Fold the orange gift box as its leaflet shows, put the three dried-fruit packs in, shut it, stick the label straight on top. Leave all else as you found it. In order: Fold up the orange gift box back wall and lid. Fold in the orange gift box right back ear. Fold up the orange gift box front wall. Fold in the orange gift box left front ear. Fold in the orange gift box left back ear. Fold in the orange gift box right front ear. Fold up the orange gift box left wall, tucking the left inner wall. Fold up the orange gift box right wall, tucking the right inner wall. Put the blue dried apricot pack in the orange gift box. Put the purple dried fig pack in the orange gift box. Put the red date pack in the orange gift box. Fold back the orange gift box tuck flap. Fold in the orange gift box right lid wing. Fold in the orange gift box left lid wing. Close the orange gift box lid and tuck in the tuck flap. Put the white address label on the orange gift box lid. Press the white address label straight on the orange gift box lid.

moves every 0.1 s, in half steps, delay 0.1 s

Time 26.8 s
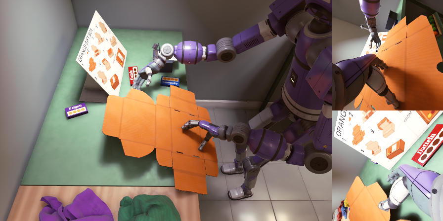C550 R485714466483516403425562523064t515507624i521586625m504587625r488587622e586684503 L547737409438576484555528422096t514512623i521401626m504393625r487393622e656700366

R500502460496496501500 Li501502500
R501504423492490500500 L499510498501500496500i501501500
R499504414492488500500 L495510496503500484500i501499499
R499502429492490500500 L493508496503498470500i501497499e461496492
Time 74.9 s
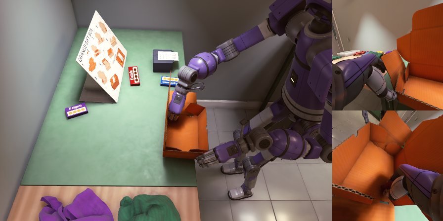C550 R526736437490599507464503407000t515539624i519552625m504548621r489545619e590687507 L554719376441578520569537562070t515495624i519409625m504410625r487410621e674703379

hold
R508532502498500485500 L496506501
R506532502500500479500 L497506497
R505532504501500477500 L495506494t500501500
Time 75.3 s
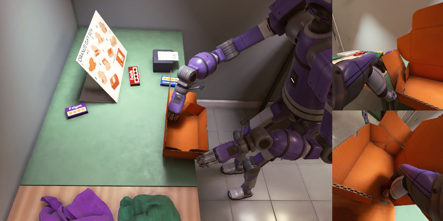C550 R526736437492599507465503406000t515539624i519552625m504548621r489545619e590687507 L554719376442579519570537562070t515495624i519409625m504410625r487410622e674702379

R505534504498502479500 L495506494i502502501
hold
R507532504500502485500
Li501501500
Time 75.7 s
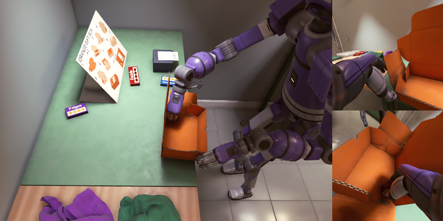C550 R526736437497600506465505406000t515539624i519552625m504548621r489545619e588685506 L554719375442579519570537561070t514495624i521410626m504410625r487410622e674702377

hold
R496502499500500500500 L496502499
Li500501500
L498500499
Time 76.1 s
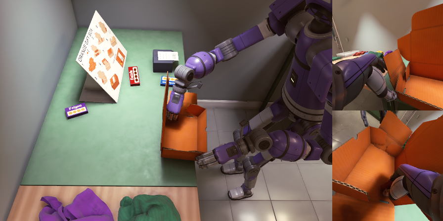C550 R526735437495600508466506406000t516539624i519553625m504548622r489546619e588685506 L554719375442579519570536561070t514495624i522410625m504410625r487410622e673702377

hold
Li499500500
R504514501
R511528503497502489500 L500502500500498500500
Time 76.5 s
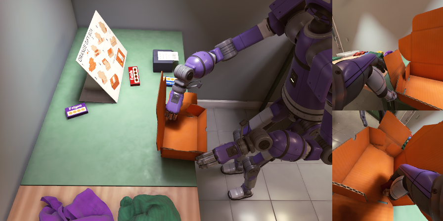C550 R525735436496600507466506406000t516540623i519553625m504548622r489546619e588685506 L554719375442579519570537561070t514495624i521411625m504410625r487410622e673702377

R519546506497502482500
R519548508497502482500 L500502500499498502500
L500504500
hold
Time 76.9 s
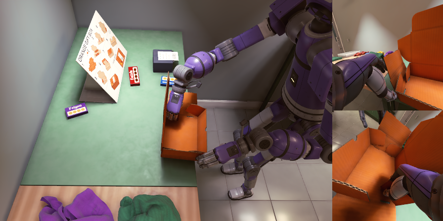C550 R526736437500600505466505406000t515539624i519553625m504548622r489546619e588685505 L554719375441579518569537562070t514495624i521411625m504410625r487410622e674702378

R513544504
Li501500500
hold
L494502498
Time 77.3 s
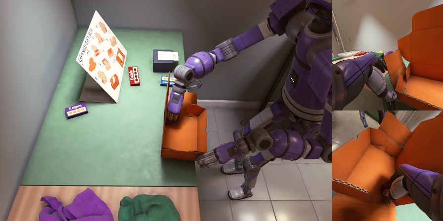C550 R527736437498600505466504406000t515539624i519553625m504548622r489546619e588685506 L555719375441579518569537562070t514495624i521410625m504410625r487410622e674702379

Li500501500
L494502500
hold
hold
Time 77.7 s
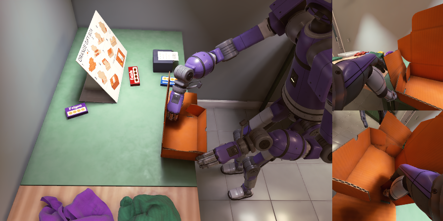C550 R527736437498600505466504406000t515539624i519553625m504548622r489546619e588685506 L554719375441579518569537562070t514495624i521410625m504410625r487410622e674703379

hold
R513540506 L493504508499500502500
R513538506 L488506517499500504500
R512536508 L483506520499502502500
R512532508 L479506514500506500500
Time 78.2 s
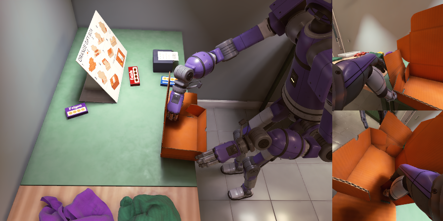C550 R527736437499600506466505406000t515539624i519553625m504548622r489546619e588685506 L553719377440578518568539562070t514495624i521410625m504410625r487410622e673703381

L477504508501508498500
L477502506501510498500t501501500i500501501
L475502507501510498500
L475504507499510498500t502501500
